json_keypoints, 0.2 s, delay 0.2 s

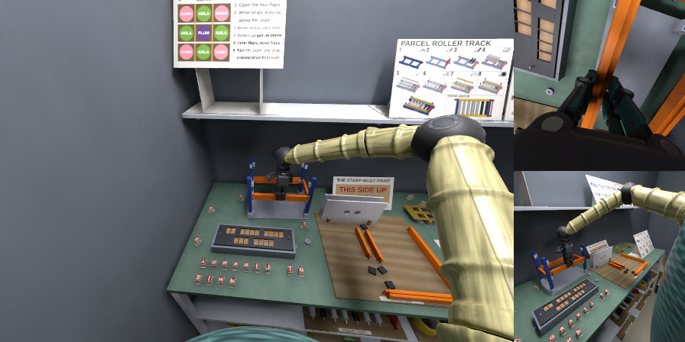R 804 -49 181, -1 1 -100, 100 4 -1, 22. Base. Camera 138 8 805, 81 8 -58, 10 -100 0
{"arm": {"points": [805.7, -49.4, 300.6, 783.7, -49.5, 180.8, 825.3, -47.9, 180.4]}, "base": [0.0, 0.0, 0.000]}

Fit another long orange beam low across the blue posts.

{"arm": {"points": [812.3, -45.6, 300.0, 797.7, -45.6, 180.1, 826.5, -44.0, 180.0]}}
